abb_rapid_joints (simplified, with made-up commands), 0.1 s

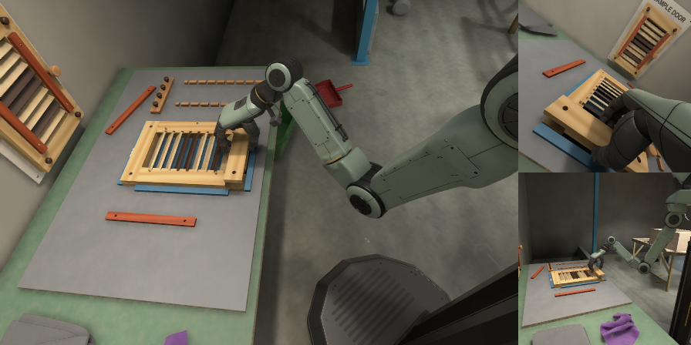R joints -3 16 113 27 -97 -29, 592 141 73, 0 7 -100, 71 71 5, 44, tips 19 24 149, 31 87 150, 8 87 149, -13 51 67. Torso joints 576. Base. Camera 60 408 746, 50 -30 -81, -62 -78 -10
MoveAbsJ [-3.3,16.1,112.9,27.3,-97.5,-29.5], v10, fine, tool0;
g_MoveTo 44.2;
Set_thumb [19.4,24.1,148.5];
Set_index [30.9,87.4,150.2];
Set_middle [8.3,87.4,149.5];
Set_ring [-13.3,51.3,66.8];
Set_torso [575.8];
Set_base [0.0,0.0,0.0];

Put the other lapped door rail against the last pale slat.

MoveAbsJ [-3.3,15.4,112.0,27.2,-96.1,-30.2], v80, fine, tool0;
g_MoveTo 29.8;
Set_thumb [21.1,48.7,142.6];
Set_index [29.7,74.7,147.8];
Set_middle [7.2,75.7,146.4];
Set_ring [-13.3,50.5,67.4];
Set_base [-0.2,0.0,0.0];
